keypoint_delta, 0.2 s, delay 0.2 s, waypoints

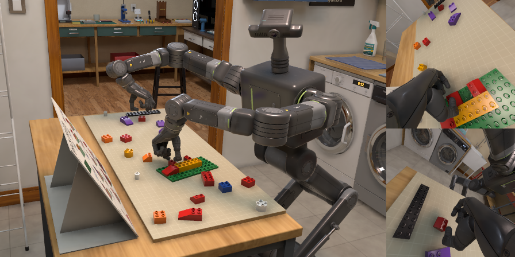R -198 587 1733, 1 100 0, 99 -1 15, 16, tips 17 25 107, 17 68 108, 6 43 74, -10 40 66, -22 39 60. L -47 613 1290, 16 97 -20, 61 -25 -75, 14, tips 17 -27 106, 17 -67 108, 6 -44 74, -10 -40 65, -22 -39 59. Base. Camera 642, 1 35 94, 100 -4 0

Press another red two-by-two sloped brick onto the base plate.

R500519500493500497502501499t500500500i499500500m500500499r500500500l500500499 L507471478506500506496501508t500503501i501500500m500500500r500500500l500500500 B500500500
